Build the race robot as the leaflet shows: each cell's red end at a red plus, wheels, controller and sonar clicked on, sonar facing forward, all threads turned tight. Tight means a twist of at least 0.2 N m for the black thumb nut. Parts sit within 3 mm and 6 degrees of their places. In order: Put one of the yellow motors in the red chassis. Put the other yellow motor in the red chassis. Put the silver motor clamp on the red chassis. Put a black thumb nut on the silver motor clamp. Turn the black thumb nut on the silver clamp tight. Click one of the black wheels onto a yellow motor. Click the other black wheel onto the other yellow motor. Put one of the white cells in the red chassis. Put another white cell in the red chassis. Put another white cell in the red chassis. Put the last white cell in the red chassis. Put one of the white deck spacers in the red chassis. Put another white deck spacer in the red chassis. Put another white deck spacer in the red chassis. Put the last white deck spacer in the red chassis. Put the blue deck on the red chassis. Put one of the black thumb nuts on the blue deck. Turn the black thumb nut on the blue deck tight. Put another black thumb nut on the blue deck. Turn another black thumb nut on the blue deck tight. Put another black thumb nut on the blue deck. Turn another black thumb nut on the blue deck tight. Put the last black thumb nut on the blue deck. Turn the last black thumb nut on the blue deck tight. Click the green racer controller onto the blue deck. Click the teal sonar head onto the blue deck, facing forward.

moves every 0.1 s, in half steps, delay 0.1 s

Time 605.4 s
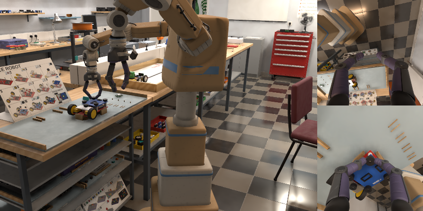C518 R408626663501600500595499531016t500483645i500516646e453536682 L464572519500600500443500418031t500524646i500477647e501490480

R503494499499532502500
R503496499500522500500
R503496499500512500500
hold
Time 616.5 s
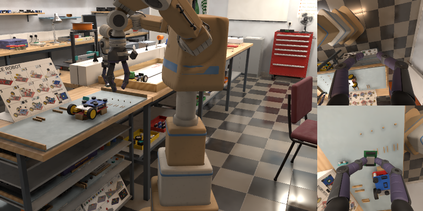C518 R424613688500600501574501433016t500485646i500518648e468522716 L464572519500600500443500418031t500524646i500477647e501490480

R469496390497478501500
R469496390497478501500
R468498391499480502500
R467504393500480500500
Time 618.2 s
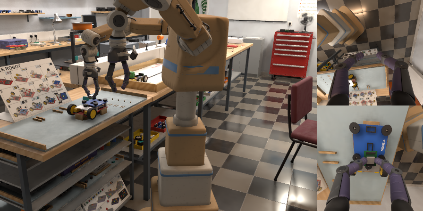C518 R409617642500600499590500456016t500485646i500518648e452527671 L464572519500600500443500418031t500524646i500477647e501490480

hold
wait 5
R507510513498500495500
R508522520497502492500
R510524521496502491500
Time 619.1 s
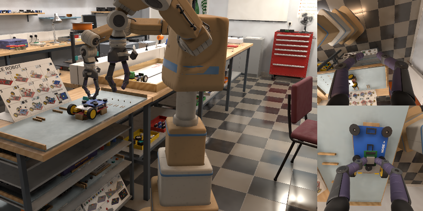C518 R410619644502600499590498456016t500485646i500518648e452528671 L464572519500600500443500418031t500524646i500477647e501490480

R509520518497502494500
R505514512
R505512507
R505508503500500500500
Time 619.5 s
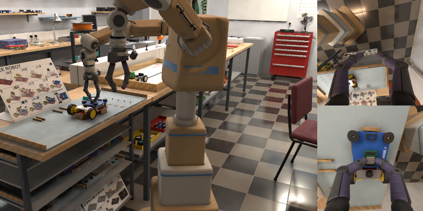C518 R410623646506600497589494455016t500485646i500518648e452532671 L464572519500600500443500418031t500524646i500477647e501490480

R504506502
R504504502
hold
hold
R504506502
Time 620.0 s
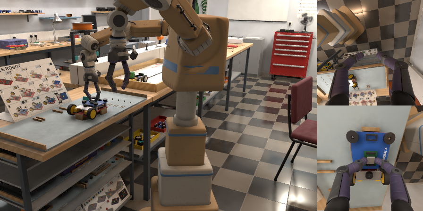C518 R411624646506600497589494455016t500485645i500518648e452533670 L464572519500600500443500418031t500524646i500477647e501490480

R504512502
R504518502
R504522502
R504522500
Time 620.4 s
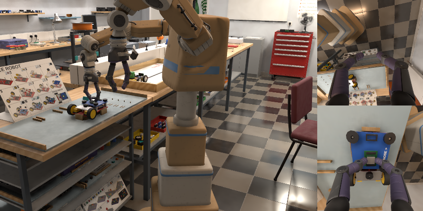C518 R410624646506600497589494455017t500486645i500519648e452533670 L464572519500600500443500418031t500524646i500477647e501490480

hold
hold
R504512500
R504504500500500500500
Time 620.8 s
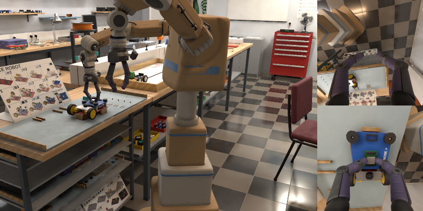C518 R410625646506600497589493455017t500486645i500519648e452534669 L464572519500600500443500418031t500524646i500477647e500490480

R504498500
R504492500
R504490500
hold
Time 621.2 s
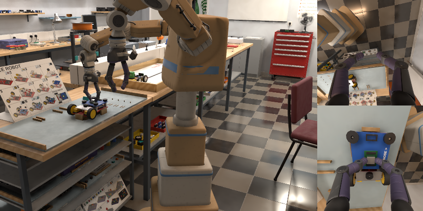C518 R410624646506600497589493455016t500486645i500519648e452533670 L464572519500600500443500418031t500524646i500477647e501490480

hold
hold
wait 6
R505498503
R505502503
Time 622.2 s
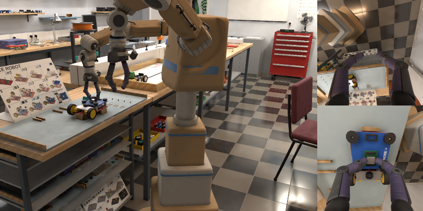C518 R410624646506600497589493455016t500486645i500519648e452533670 L464572519500600500443500418031t500524646i500477647e501490480

R504502502
hold
hold
hold
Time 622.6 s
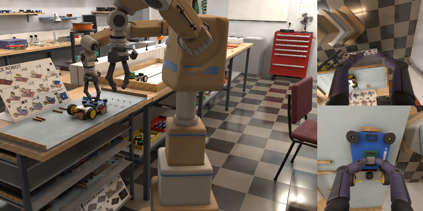C518 R411624646506600497589493455016t500486645i500519648e452533670 L464572519500600500443500418031t500524646i500477647e501490480

Rt500522489i500463479
Rt500510495i500478489
Rt500496500i500497497
Rt500491501i500504499
Rt500489501i500505499
Rt500489502i500505500
